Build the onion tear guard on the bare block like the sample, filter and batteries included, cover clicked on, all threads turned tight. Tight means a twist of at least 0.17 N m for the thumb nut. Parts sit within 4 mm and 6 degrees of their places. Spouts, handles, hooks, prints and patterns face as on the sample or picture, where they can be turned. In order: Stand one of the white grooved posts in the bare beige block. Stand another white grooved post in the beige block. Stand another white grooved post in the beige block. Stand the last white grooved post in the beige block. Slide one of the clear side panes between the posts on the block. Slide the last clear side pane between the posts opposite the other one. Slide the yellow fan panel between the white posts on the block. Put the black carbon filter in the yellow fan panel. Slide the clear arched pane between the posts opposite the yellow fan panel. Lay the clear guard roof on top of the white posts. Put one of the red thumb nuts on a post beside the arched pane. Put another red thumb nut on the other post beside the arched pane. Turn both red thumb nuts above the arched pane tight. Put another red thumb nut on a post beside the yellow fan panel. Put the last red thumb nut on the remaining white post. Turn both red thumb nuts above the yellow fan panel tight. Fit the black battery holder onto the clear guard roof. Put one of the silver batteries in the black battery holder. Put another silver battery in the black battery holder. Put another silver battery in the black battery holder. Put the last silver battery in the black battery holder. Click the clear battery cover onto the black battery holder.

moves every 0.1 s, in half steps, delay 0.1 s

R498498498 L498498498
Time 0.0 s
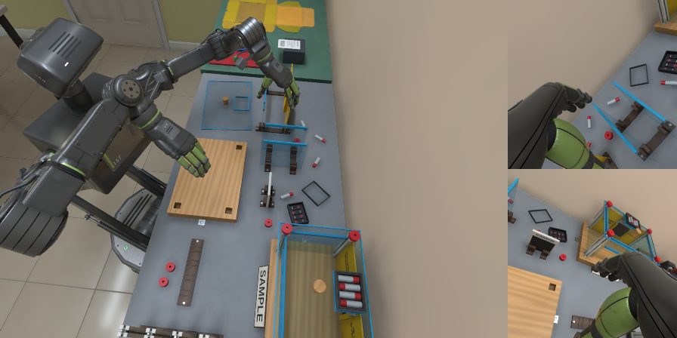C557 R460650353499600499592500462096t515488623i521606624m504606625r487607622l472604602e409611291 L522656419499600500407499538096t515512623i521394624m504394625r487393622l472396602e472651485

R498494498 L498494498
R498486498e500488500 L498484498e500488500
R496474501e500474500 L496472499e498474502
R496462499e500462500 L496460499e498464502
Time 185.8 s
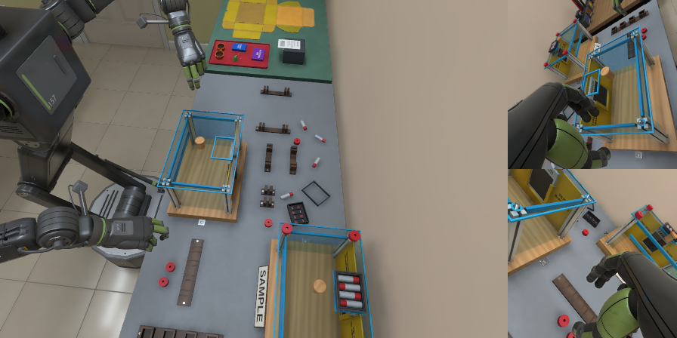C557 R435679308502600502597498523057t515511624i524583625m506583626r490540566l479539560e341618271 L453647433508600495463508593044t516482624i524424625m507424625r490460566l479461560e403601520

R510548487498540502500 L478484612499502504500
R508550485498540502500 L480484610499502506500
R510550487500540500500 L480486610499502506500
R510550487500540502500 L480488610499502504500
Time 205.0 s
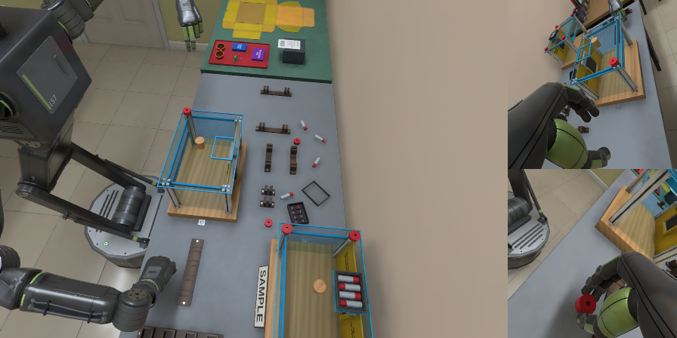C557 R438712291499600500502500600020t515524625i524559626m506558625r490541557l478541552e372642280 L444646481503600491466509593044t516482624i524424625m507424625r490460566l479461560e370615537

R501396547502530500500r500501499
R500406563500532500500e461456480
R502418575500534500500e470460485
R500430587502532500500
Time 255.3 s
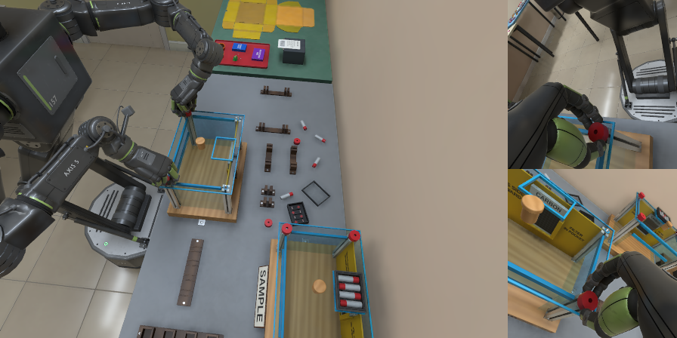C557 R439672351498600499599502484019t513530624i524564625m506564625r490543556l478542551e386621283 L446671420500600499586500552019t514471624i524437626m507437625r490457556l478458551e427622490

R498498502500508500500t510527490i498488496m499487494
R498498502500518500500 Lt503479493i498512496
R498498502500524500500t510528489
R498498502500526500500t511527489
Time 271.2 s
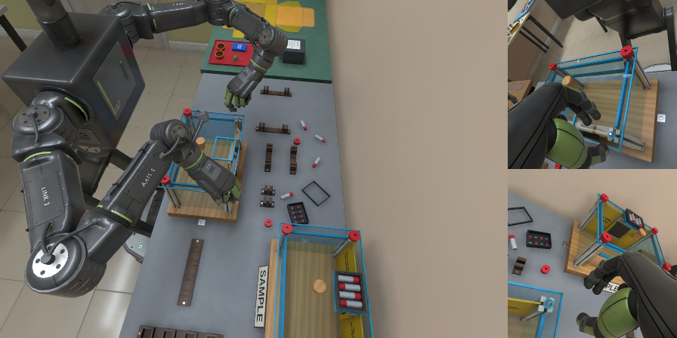C557 R483664335498600500591502459033t514522624i523571625m507571625r490540566l478539560e426619277 L492660417499600500583501556033t515477624i524429626m506429625r490459566l479461559e472619487

R494484487500474498500 L525520508500474500500
R490480484501468496500 L531524509500468500500
R489478482501464496500 L533524509500464500500
R489478480500462498500 L535526512500462500500
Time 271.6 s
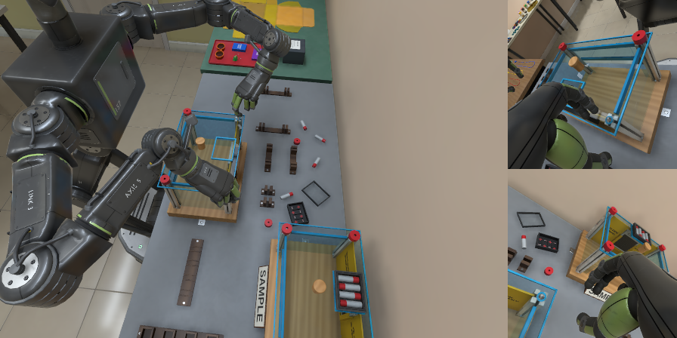C557 R482661332499600500597501475033t514522624i523571625m507571625r490540566l478539560e417619273 L498664418499600500572501570055t515488624i524418626m506418625r490459566l479461559e471621489

R491478480500462498500 L535526512500462498500
R491480482503462496500 L537526510500462498500e492504515
R491480480503462496500 L537526510500462500500
R491478480500464498500 L535524510498464500500
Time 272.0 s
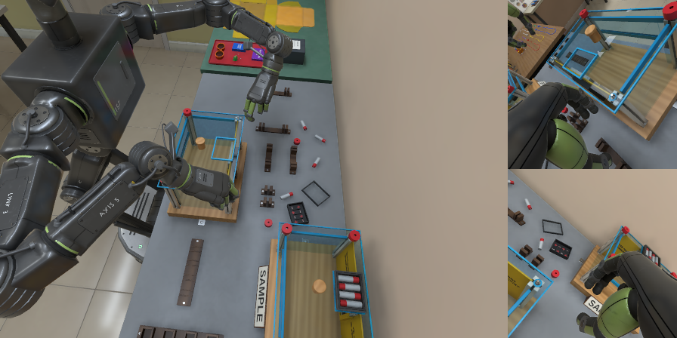C557 R480657328501600502600499507033t514522624i523571625m507571625r490540566l478539560e404618269 L507671421499600500546500589057t515489624i524418626m506417625r490459566l479461559e470623493

R491478480500462498500 L535526510498464498500
R491480482501462496500 L537526512500462498500
R491480480501462496500 L535526512500462500500
R489480480500462498500 L533526509500464500500
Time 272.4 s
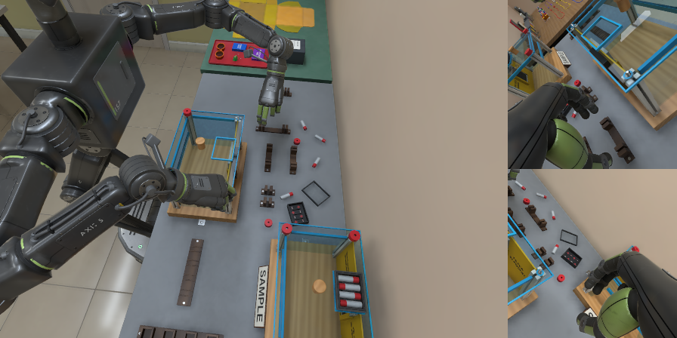C557 R479653323502600503594497534033t514522624i523571625m507571625r490540566l478539560e395617268 L515677423499600500520500598057t515489624i524418626m506417625r490459566l479461559e468625495

R489480482500462498500 L535526510500464498500
R491480482501462496500 L537526510500462498500e497502504
R491480480501462496500 L537526510500462498500e497498504
R491480480500462498500 L535524510500462500500
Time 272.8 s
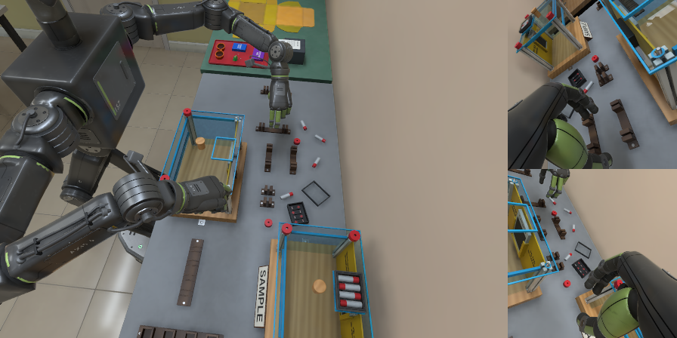C557 R477649320503600505583495556033t514522624i523571625m507571625r490540566l478539560e391617268 L522682424499600500496500600057t515489624i524418626m506417625r490459566l479461559e468627496

R489480480500462498500 L535526512500462500500
R491482482500464498500 L535526510498464498500
R492492485498466498500 L535526510498464498500
R492500487498470498500 L535526510500462500500
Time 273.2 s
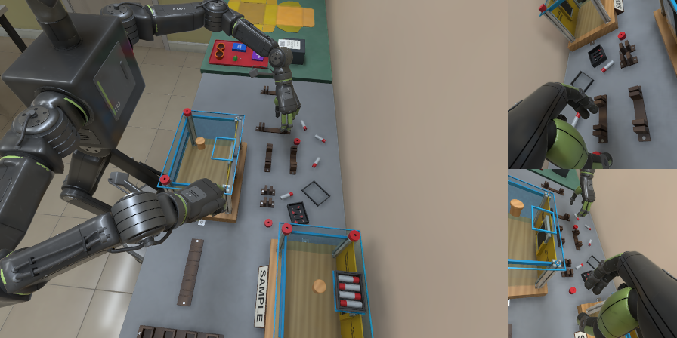C557 R476645315503600507562493578033t514522624i523571625m507571625r490540566l478539560e392617268 L531689426499600500465500594057t515489624i524418626m506417625r490459566l479461559e467628496

R493508491500478498500 L535526510500462500500
R495512495500488498500 L535524510500464498500
L535524510500464498500
R498502502 L535526512500462498500e514496478
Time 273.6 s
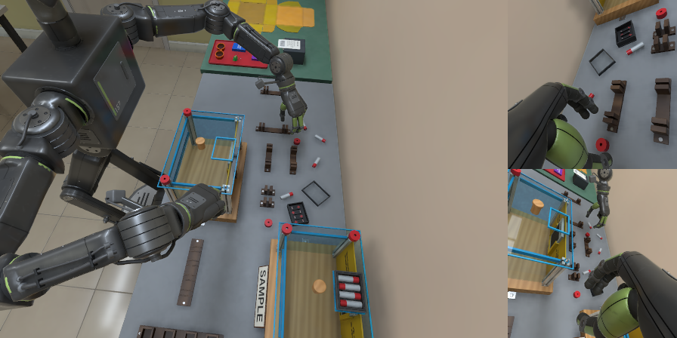C557 R475647313504600508550492586033t514522624i523571625m507571625r490540566l478539560e393617268 L538694428499600500443500582057t515489624i524418626m506417625r490459566l479461559e468629494

L535530512500462500500
R498498502 L535530510500464500500
L529538509500466500500
L525538508500468498500
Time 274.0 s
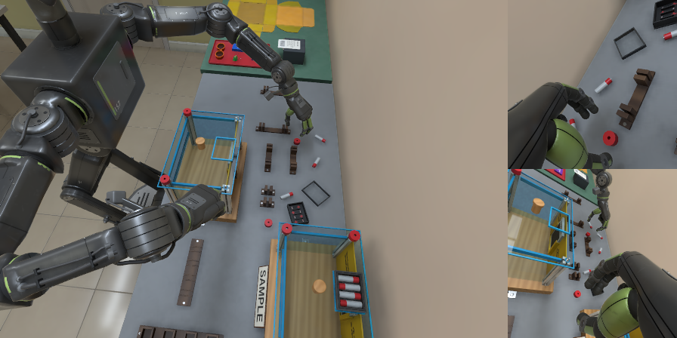C557 R475648313504600507550492586033t514522624i523571625m507571625r490540566l478539560e393617268 L546701430499600500423499564057t515489624i524418626m506417625r490459566l479461559e471630489

L517536507500476498500
L508528503500486498500
L502516502
L500504502500498500500
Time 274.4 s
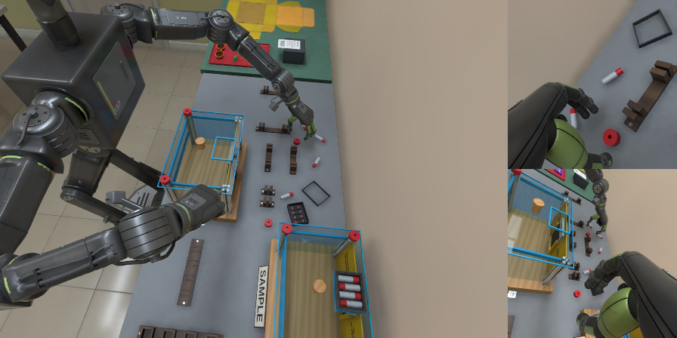C557 R475648312504600507550492586033t514522624i523571625m507571625r490540566l478539560e392617268 L551709431500600500413500549057t515489624i524418626m506417625r490459566l479461559e472633484

hold
hold
L498508502t500494500i500505500m500505500
L500522502
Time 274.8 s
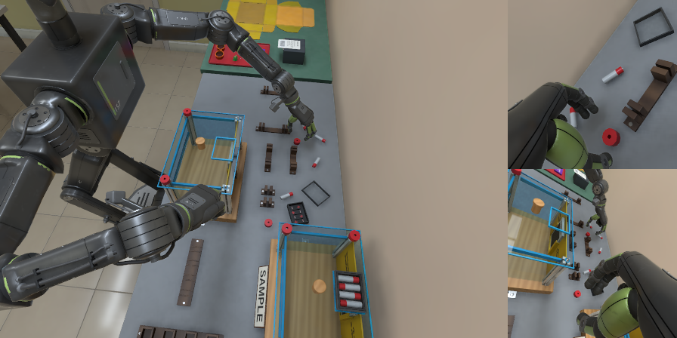C557 R475647312504600507550492586033t514522624i523571625m507571625r490540566l478539560e392617268 L551710431500600500412500548057t515489624i524418626m506417625r490459566l479461559e472633484

L500534502i500505500m500505500
L500538502t500496500i500506500m500505500
L500534502t500496500i500506500m500505500
L498526502t500496500i500506500m500505500
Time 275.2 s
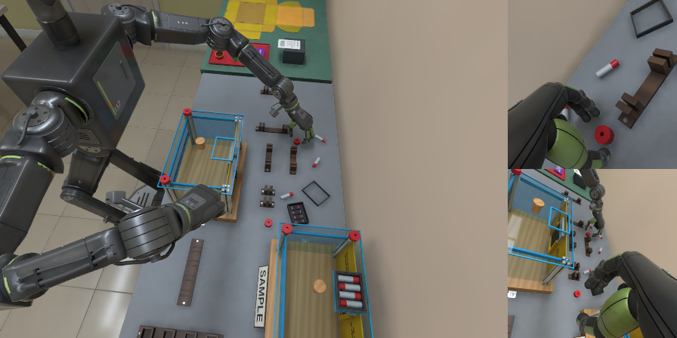C557 R475648312504600507550492586033t514522624i523571625m507571625r490540566l478539560e393617268 L551717431499600500412499548043t515482624i524425626m506424625r490459566l479461559e472638481

L497516504t500496500i500506500m500505500
L498508502t500496500i500506500m500505500
L498502502t500496500i500506500m500505500
L498500502t500496500i500506500m500505500
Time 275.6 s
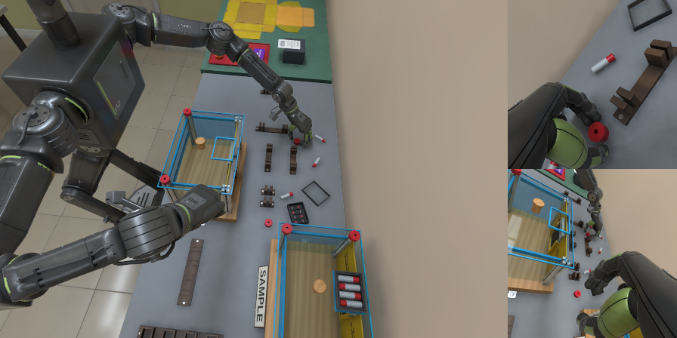C557 R475647312504600507550492586033t514522624i523571625m507571625r490540566l478539560e393617268 L551721431500600500412500548031t515478624i524433626m506431625r490459566l479461559e472641479

Lt500495500i500506500m500505500
Lt499495500i500507500m500505500
Lt499500500i500502499m500505500
Lm500505500
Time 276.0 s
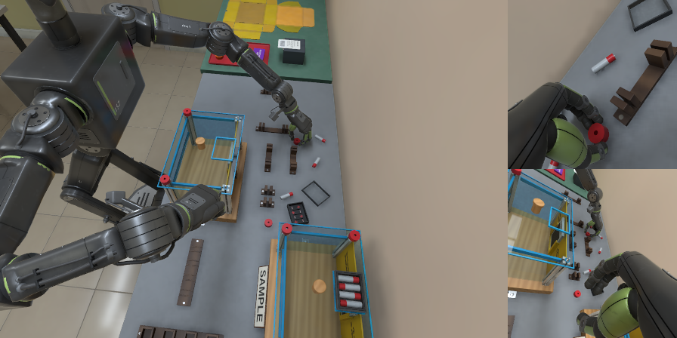C557 R475647312504600507550492586033t514522624i523571625m507571625r490540566l478539560e392617268 L551721431500600500412500548023t515475625i524438627m506437625r490459566l479461559e472641479

Lt501496499i499505499m500500499
Lt501489498i499507499m500501499r500500499
Lt502485497i499509498m500503498r500500497l500500497
Lt502485496m500505498l501500497
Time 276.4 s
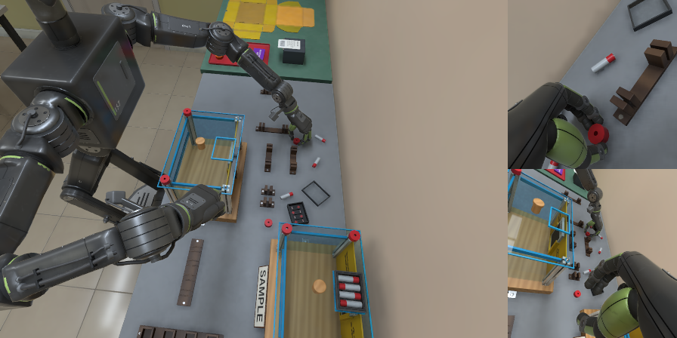C557 R475647312504600507550492586033t514522624i523571625m507571625r490540566l478539560e393617268 L551721431500600500412500548022t514475625i524439626m506438625r490459565l479461559e472641479

Lt502484496i498510497r500500497
Lt502483496m500506498r500500497l501499498
L496496501t502484496l500500498
L498474502i498511497r500500497l500500498e505478507
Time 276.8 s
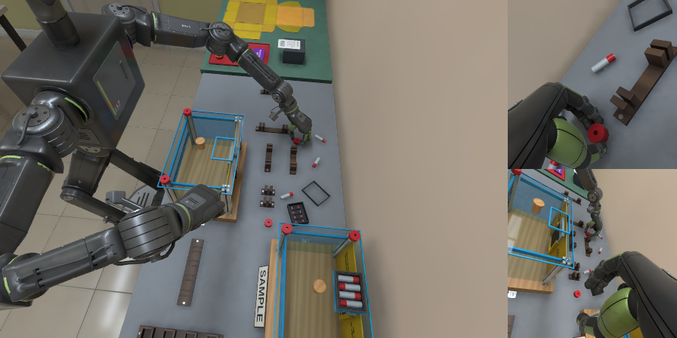C557 R475647312504600507550492586033t514522624i523571625m507571625r490540566l478539560e393617268 L551721431500600500412500548020t514474624i525439626m507438625r490460561l479460555e472641479

L498446502500502500500l500500498
L492414501500506500500r500499497l500499498
L480396497500512500500
L466392495500514500500
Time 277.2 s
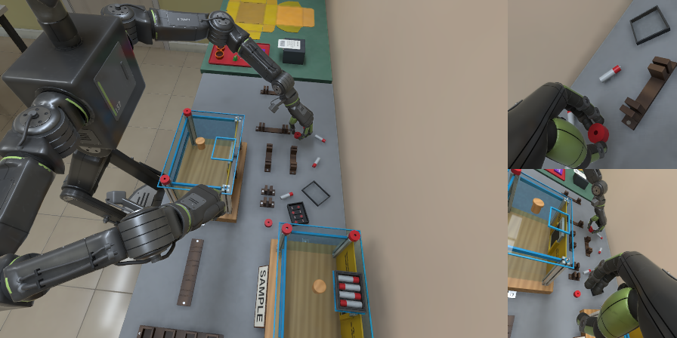C557 R475647312504600507550492586033t514522624i523571625m507571625r490540566l478539560e393617268 L550708431500600500414500551020t514474624i525439627m507438625r490459558l479460553e472634484

L451396490500516500500r500499499l500499498e484438548
L435406488500516500500e483440546
L422416483500516502500
L410430482500516502500t503484496r499499499
